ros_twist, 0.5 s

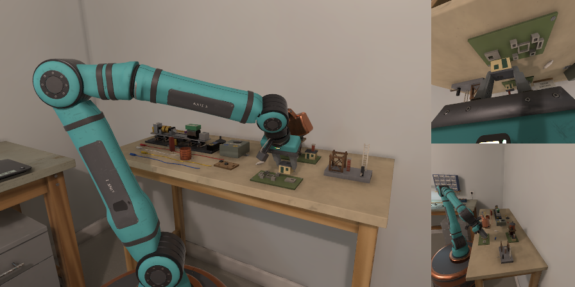R 428 -210 61, 54 10 -83, -18 98 0, 41. Camera -340 -675 396, 67 69 -28, 71 -70 -3

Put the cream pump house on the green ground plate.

twist: {linear: {x: 0.000, y: -0.016, z: -0.021}, angular: {x: 0.01, y: 0.00, z: 0.03}}
gripper: {position: 0.031}
